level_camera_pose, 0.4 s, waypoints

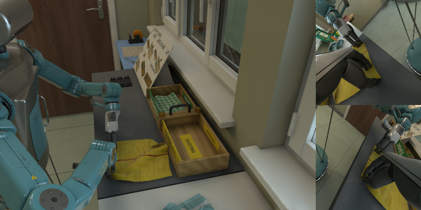R -194 721 719, 0 100 0, -3 0 100, 0, tips 15 43 122, 21 55 124, 4 56 124. L -208 720 902, 0 100 0, -16 0 99, 35, tips 15 -21 124, 21 -71 125, 4 -72 125. Base. Camera 735, -1 51 86, 100 2 0
R452680430500600500497500600000t500500500i500500500m500500500 L448680475500600500484500599035t500500500i500500500m500500500 B500500500

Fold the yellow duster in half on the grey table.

R452681430500600500497500600000t501508497i500494498m500498499 L448681475500600500484500599028t500493500i500504500m500503500
